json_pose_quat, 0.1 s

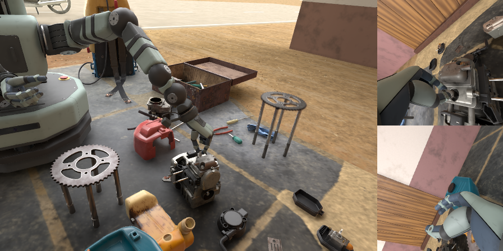R 473 111 423, 48 83 29, 86 -37 -36, 34, tips 13 16 105, 19 63 105, 6 62 105, -9 34 55. L 605 513 192, 1 1 -100, -72 -69 -1, 0, tips 14 -31 104, 14 -48 106, 6 -37 54, -8 -34 49. Camera 1103 145 646, -73 46 -51, 50 86 6
{"right": {"position": [0.473, 0.111, 0.423], "rotation": [0.529, -0.564, -0.193, -0.604], "gripper": 0.034, "thumb": [0.013, 0.016, 0.105], "index": [0.019, 0.063, 0.105], "middle": [0.006, 0.062, 0.105], "ring": [-0.009, 0.034, 0.055]}, "left": {"position": [0.605, 0.513, 0.192], "rotation": [0.007, -0.919, 0.394, -0.003], "gripper": 0.000, "thumb": [0.014, -0.031, 0.104], "index": [0.014, -0.048, 0.106], "middle": [0.006, -0.037, 0.054], "ring": [-0.008, -0.034, 0.049]}}

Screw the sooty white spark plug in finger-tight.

{"right": {"position": [0.473, 0.110, 0.423], "rotation": [0.529, -0.565, -0.192, -0.603], "gripper": 0.033, "thumb": [0.012, 0.016, 0.105], "index": [0.019, 0.062, 0.105]}, "left": {"position": [0.604, 0.514, 0.191], "rotation": [0.001, -0.807, 0.591, 0.001], "gripper": 0.001, "thumb": [0.014, -0.046, 0.099], "index": [0.016, -0.033, 0.099], "middle": [0.006, -0.038, 0.053], "ring": [-0.008, -0.035, 0.048]}}
